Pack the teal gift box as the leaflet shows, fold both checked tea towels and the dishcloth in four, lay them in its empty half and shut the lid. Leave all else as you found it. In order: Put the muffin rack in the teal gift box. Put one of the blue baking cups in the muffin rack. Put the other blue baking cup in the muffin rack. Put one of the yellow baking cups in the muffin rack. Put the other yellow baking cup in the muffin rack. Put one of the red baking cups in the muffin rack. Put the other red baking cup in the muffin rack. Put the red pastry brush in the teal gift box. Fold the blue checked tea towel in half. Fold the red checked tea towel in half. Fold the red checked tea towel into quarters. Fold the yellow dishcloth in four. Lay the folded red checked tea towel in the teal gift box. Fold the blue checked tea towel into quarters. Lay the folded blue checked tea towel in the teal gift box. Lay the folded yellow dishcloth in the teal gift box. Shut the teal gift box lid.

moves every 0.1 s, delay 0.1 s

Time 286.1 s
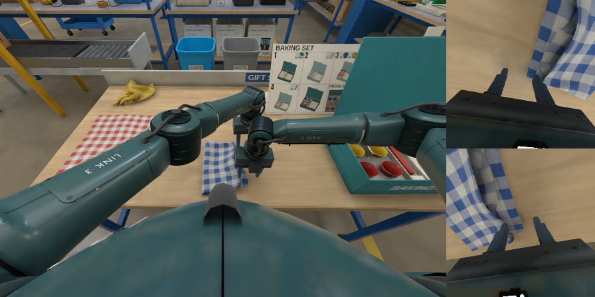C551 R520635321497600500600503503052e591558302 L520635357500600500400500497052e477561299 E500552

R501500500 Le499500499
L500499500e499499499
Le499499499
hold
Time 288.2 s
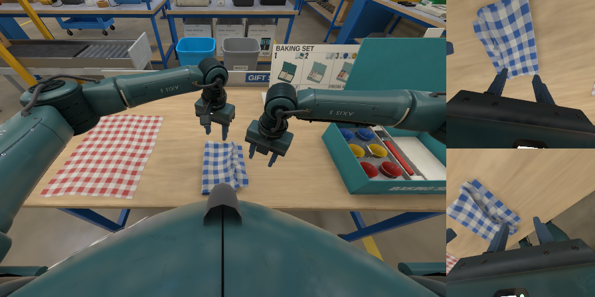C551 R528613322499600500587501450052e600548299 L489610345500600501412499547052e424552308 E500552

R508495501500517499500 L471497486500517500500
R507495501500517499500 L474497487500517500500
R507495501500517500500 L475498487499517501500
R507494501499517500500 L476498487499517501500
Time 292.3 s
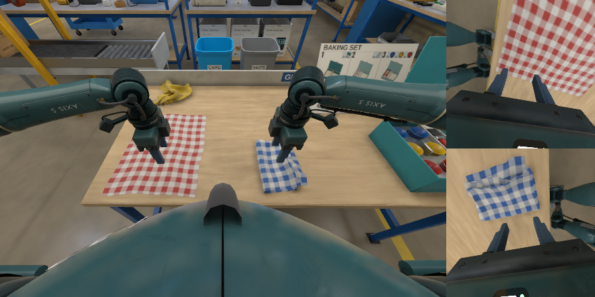C551 R539606324500600500504500400052e607546293 L452606322500600500492500600052e385548286 E500552

B499539499
B499539499
B499538500
B499536500
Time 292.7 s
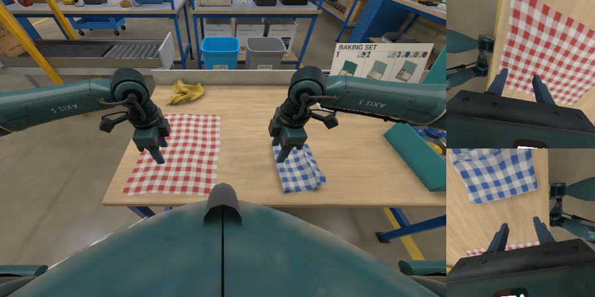C551 R539606324500600500504500400052e607546293 L452606322500600500492500600052e386548286 E500552

B499535500
B499534499
B499532499
B500530500
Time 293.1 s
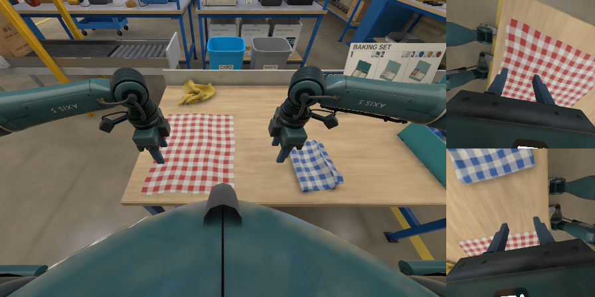C551 R539606324500600500504500400052e606546293 L452606322500600500492500600052e384548286 E500552

B500529500
B499527500
B499524500
B499521500
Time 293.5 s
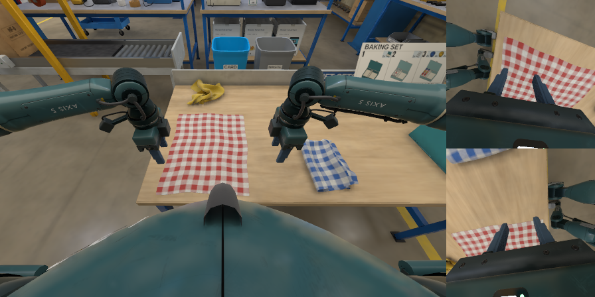C551 R539606324500600500504500400052e608546293 L452606322500600500492500600052e386548286 E500552

B500519500
B500516500
B500513500
B500510500
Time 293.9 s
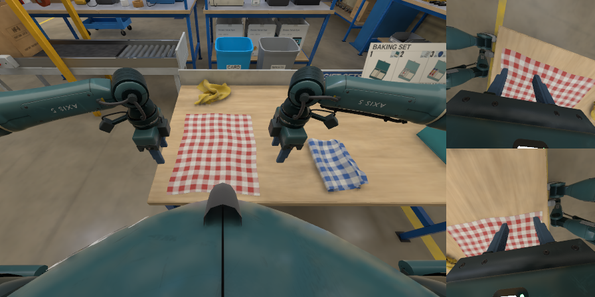C551 R539606324500600500504500400052e608546293 L452606322500600500492500600052e386548286 E500552

B500508500
B500505500
hold
hold
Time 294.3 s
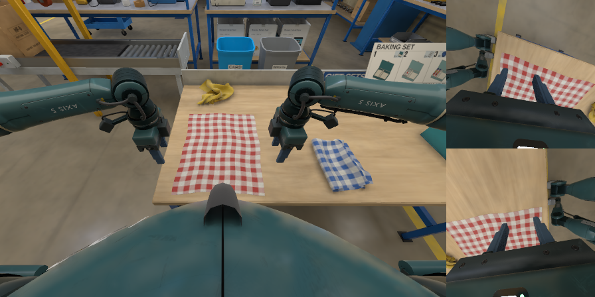C551 R539606324500600500504500400052e608546293 L452606322500600500492500600052e386548286 E500552

R500501499 L501501499
R496505496 L502505496
R492511492500501500500 L503511493500501500500
R489517488 L505518490500502500500
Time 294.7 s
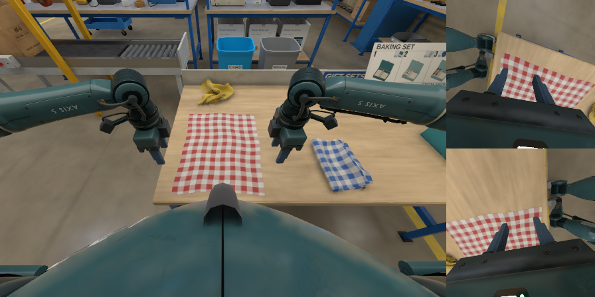C551 R538607322500600500504500400052e607547294 L452607321500600500492500600052e386549286 E500552

R487521486500501500500 L507522488500503500500
R487524486500502500500 L507524488500503500500
R489524488 L506524490500503500500
R491525490500501500500 L504525492500502500500
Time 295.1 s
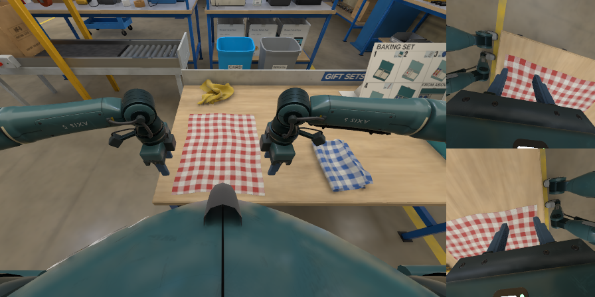C551 R533615317500600500502500400052e604551295 L455615317500600500496500600052e386553286 E500552

R493526493500502500500 L503525494500502500497
R496526496 L502526496500502500497
R498527498 L501526498500502500500
R499527499 L500526499
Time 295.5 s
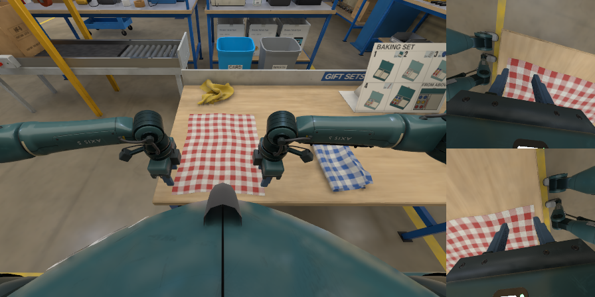C551 R530626314501600500500500400052e602557296 L456627314500600500499500600049e388558286 E500552

R500527500500500501500 L500525500
R500522500 L500520500
R500515500 L500514500
R500507500 L500507500
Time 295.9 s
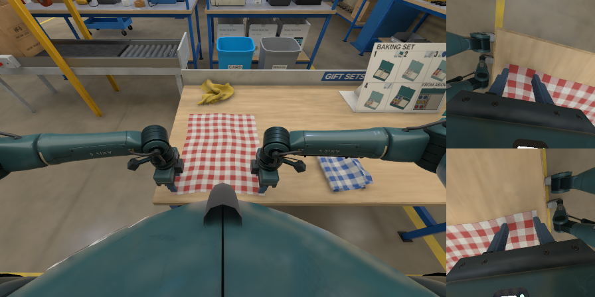C551 R530638313500600500500500400052e600563295 L457637314500600500500500600049e389563286 E500552

hold
hold
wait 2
R500500501
R500500502
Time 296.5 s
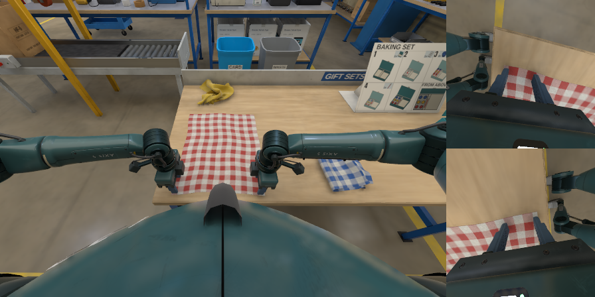C551 R530639313500600500500500400052e600563295 L457639314500600500500500600049e390564286 E500552

hold
R500499500
hold
hold
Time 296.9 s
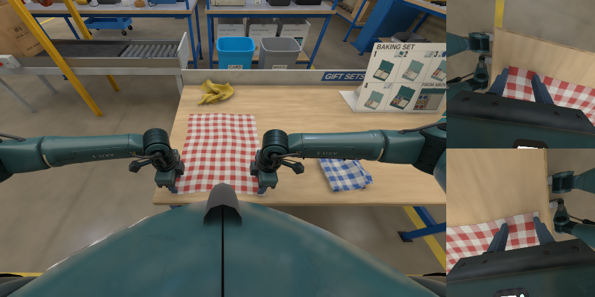C551 R530639314500600500500500400052e600563295 L457639314500600500500500600049e390564286 E500552

R500501500 L500501500
R500502500 L500502500
R500503500 L500503500
R500503500 L500503500
R500503500 L500503500
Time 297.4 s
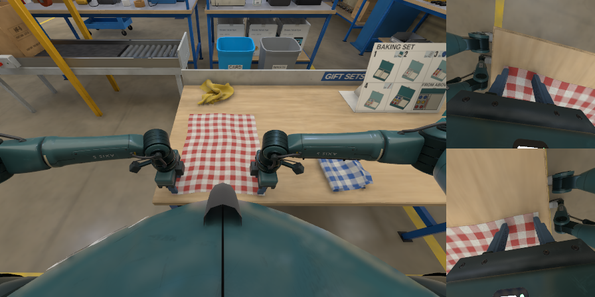C551 R530640314500600500500500400052e600564295 L456640314500600500500500600049e390564286 E500552

R500503500 L500503500
R500503501500501500493 L500504501500500500495
R500503502
R500503503500500500490 L500503502500500500495
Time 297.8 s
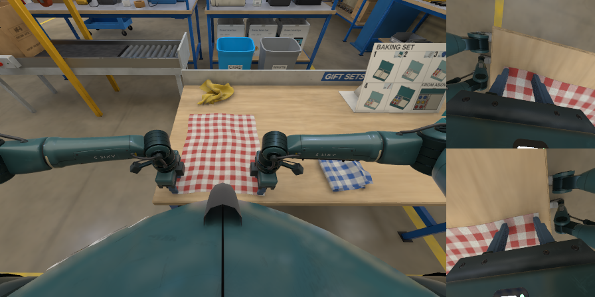C551 R530641314500600500499500400052e600564295 L457640314500600500500500600044e390565286 E500552

R501503504 L500503503
R501503504 L500503503499500500494
R501503504500500500490 L499503504
R500502504500500500490 L499503503500500500496
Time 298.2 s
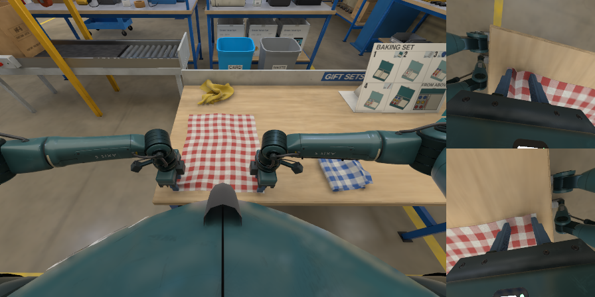C551 R530641315500600500500500400042e599564295 L457640315500600500500500600033e390565287 E500552

R500503504500500500490 L499503503
R500503503500500500490 L500503503500500500494
R500503503500500500496 L500503504
R500502503500500500497 L500502503499500500495
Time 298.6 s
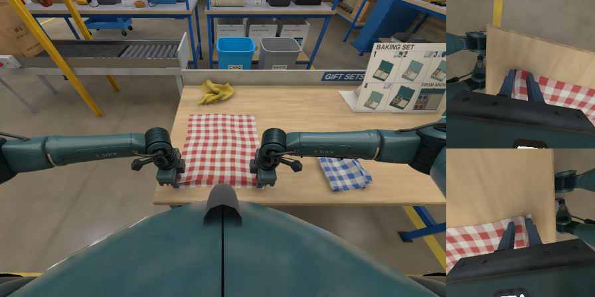C551 R530641317500600500500500400022e599564296 L457640316500600501500499600024e391565287 E500552

R500503503 L499503504
R500503503500500500494 L499503503500500500495
R500503504 L499503503
R501503504500500500495 L500503503500500500495
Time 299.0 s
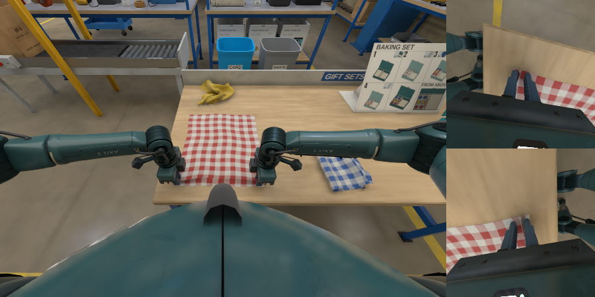C551 R530641318500600500500500400015e599564296 L457640318500600500500500600014e391564287 E500552

R501503504 L500503504
R501503504500500500496 L500503503500500500496
R500503504 L499503503
L499503503
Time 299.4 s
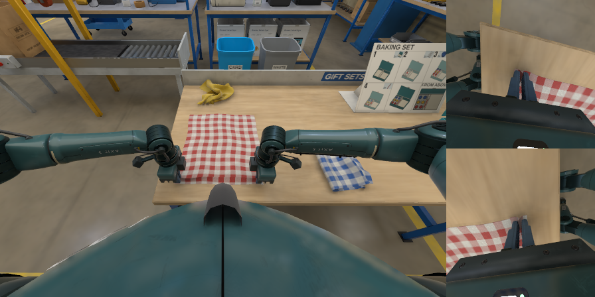C551 R530641319500600500500500400005e598564296 L457640319500600500500500600005e391564288 E500552

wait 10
L499504500
hold
R501503501500500500495
L499503501
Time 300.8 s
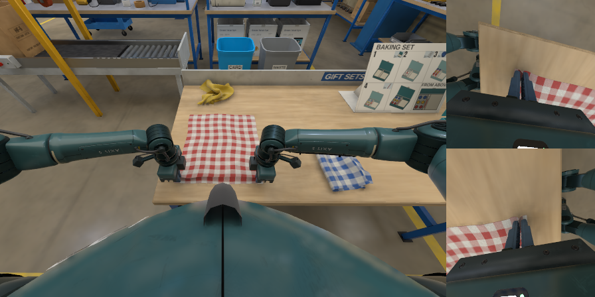C551 R530641319500600500500500400005e598564296 L457640319500600501500499600005e391564288 E500552

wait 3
L500504500
hold
L499503500
hold
hold
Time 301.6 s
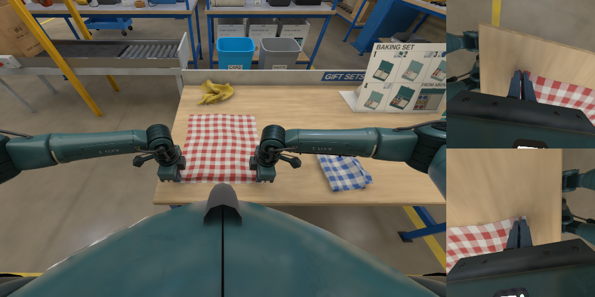C551 R530641320500600500500500400002e598564296 L457640319500600501500499600004e391564288 E500552

hold
hold
hold
L500504500
hold
hold
R500504500
L499503500
hold
R501503501
hold
hold
hold
L500504501
hold
L499503500
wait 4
L499504500
hold
hold
hold
R500504500 L499503500
hold
R501503500
hold
L499504500
hold
hold
L499503500
hold
hold
R500495501 L499495501
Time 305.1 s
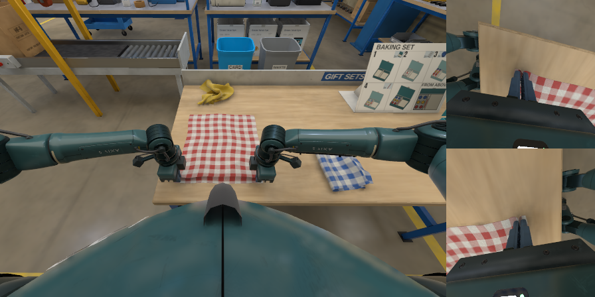C551 R530641320500600500500500400002e598564296 L457640319500600501500499600004e391564288 E500552

R500486501 L499486502
R499476502 L500476502500500500495
R500469501 L501469501
R500466501 L500466501
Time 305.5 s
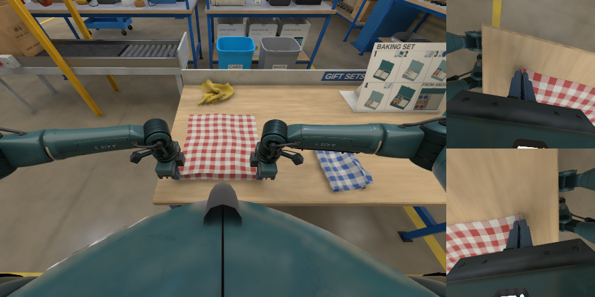C551 R530633320500600500500500400002e600560297 L457633320500600500500500600002e390560288 E500552

R500466501501500500500 L500466501501500500500
R500467500502500500500 L501466500502500500500
R500467499503500500500 L501466500502500501500
R500466498503500499500 L500467499502500501500
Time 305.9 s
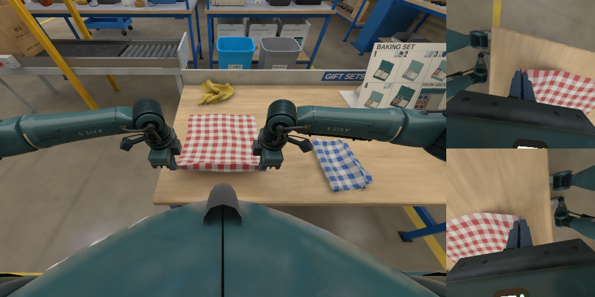C551 R530620320499600502500502400002e601555297 L457619320500600502500498600002e389556288 E500552

R501466498503500500500 L501467499503500500500
R501467499503500500500 L501467499503500500500
R501467499502500500500 L501466498503500500500
R501467498502500500500 L501466498502500500500
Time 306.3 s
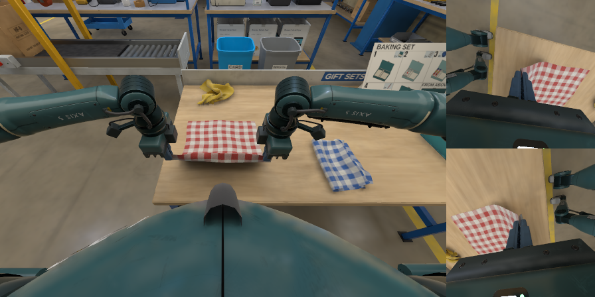C551 R530603320499600507499507400002e603546297 L457603320500600507500493600002e387548288 E500552

R501467497503500500500e502481499 L501467498502500500500e501483502
R501467497503500500500 L502467498503500500500e499481501
R501466497503500500500 L502467497503500500500
R502466496503499500500 L502467496503500501500
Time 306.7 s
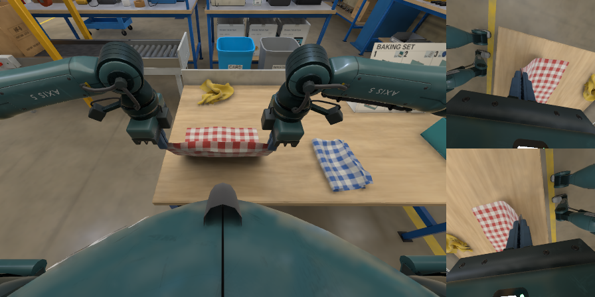C551 R531588319499599511499511401002e604539296 L458588319500599512500488599002e387541288 E500552

R502467496503499500500 L502467495503500501500
R502468495503500500500 L502467494503500500500
R502467494504500499500 L502467493503500500500
R502467494504500499500 L503467493503500500500
